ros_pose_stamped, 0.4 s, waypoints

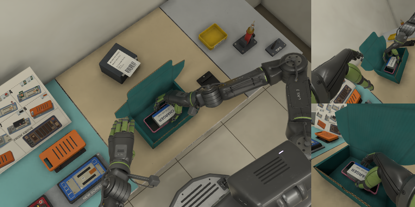R 475 -42 40, 0 54 -84, 97 20 13, 55, tips 16 8 125, 24 81 125, 6 76 125, -10 43 56, -22 42 51. L 418 148 252, 29 -30 -91, -70 58 -42, 96, tips 15 12 123, 21 -106 124, 4 -106 125, -13 -107 122, -28 -104 102. Base. Camera 122 265 1360, 29 -22 -93, -64 -77 -2
right_pose: {position: {x: 0.4745, y: -0.0418, z: 0.0403}, orientation: {x: -0.595, y: -0.754, z: -0.220, w: 0.172}}
right_gripper: {position: 0.0554}
right_thumb: {thumb_x: 0.0160, thumb_y: 0.0080, thumb_z: 0.1247}
right_index: {index_x: 0.0244, index_y: 0.0807, index_z: 0.1255}
right_middle: {middle_x: 0.0065, middle_y: 0.0761, middle_z: 0.1254}
right_ring: {ring_x: -0.0101, ring_y: 0.0433, ring_z: 0.0557}
right_little: {little_x: -0.0218, little_y: 0.0419, little_z: 0.0505}
left_pose: {position: {x: 0.4176, y: 0.1481, z: 0.2522}, orientation: {x: -0.412, y: 0.886, z: -0.203, w: 0.071}}
left_gripper: {position: 0.0960}
left_thumb: {thumb_x: 0.0150, thumb_y: 0.0120, thumb_z: 0.1231}
left_index: {index_x: 0.0211, index_y: -0.1057, index_z: 0.1242}
left_middle: {middle_x: 0.0040, middle_y: -0.1062, middle_z: 0.1253}
left_ring: {ring_x: -0.0125, ring_y: -0.1069, ring_z: 0.1215}
left_little: {little_x: -0.0281, little_y: -0.1044, little_z: 0.1022}
base: {forward: 0.0000, left: 0.0000, turn_left: 0.000}

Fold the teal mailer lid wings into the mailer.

right_pose: {position: {x: 0.4630, y: -0.0648, z: 0.1099}, orientation: {x: -0.599, y: -0.730, z: -0.266, w: 0.192}}
right_gripper: {position: 0.0705}
right_thumb: {thumb_x: 0.0148, thumb_y: 0.0040, thumb_z: 0.1248}
right_index: {index_x: 0.0235, index_y: 0.0893, index_z: 0.1257}
right_middle: {middle_x: 0.0065, middle_y: 0.0901, middle_z: 0.1254}
right_ring: {ring_x: -0.0100, ring_y: 0.0407, ring_z: 0.0636}
right_little: {little_x: -0.0210, little_y: 0.0394, little_z: 0.0562}
left_pose: {position: {x: 0.4172, y: 0.1484, z: 0.2525}, orientation: {x: -0.412, y: 0.886, z: -0.203, w: 0.071}}
base: {forward: -0.0001, left: -0.0003, turn_left: 0.000}
